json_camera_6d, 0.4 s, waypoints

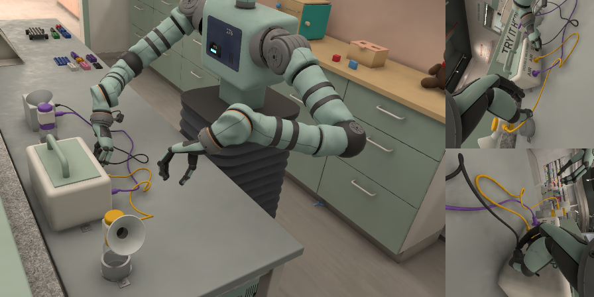R -365 46 1166, -45 86 23, 56 47 -68, 1, tips 16 29 90, 16 48 90, 5 38 55. L -115 70 959, -32 91 24, 94 34 -4, 26, tips 12 -20 105, 18 -59 105, 4 -59 105. Base. Camera 708, 11 -86 -51
{"right": {"position": [-0.365, 0.046, 1.166], "rotation": [0.697, 0.183, 0.693, 0.555, 0.473, -0.684], "gripper": 0.001, "thumb": [0.016, 0.029, 0.090], "index": [0.016, 0.048, 0.090], "middle": [0.005, 0.038, 0.055]}, "left": {"position": [-0.115, 0.070, 0.959], "rotation": [0.125, -0.215, 0.969, 0.938, 0.344, -0.044], "gripper": 0.026, "thumb": [0.012, -0.020, 0.105], "index": [0.018, -0.059, 0.105], "middle": [0.004, -0.059, 0.105]}, "base": [0.000, 0.000, 0.000]}

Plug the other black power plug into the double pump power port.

{"right": {"position": [-0.354, 0.030, 1.164], "rotation": [0.702, 0.179, 0.690, 0.556, 0.467, -0.687], "gripper": 0.030, "thumb": [0.012, 0.010, 0.091], "index": [0.013, 0.068, 0.091], "middle": [0.005, 0.037, 0.062]}, "left": {"position": [-0.115, 0.070, 0.959], "rotation": [0.125, -0.215, 0.969, 0.938, 0.343, -0.045], "gripper": 0.026, "thumb": [0.012, -0.020, 0.105], "index": [0.018, -0.059, 0.105], "middle": [0.004, -0.059, 0.105]}, "base": [0.000, 0.000, 0.000]}
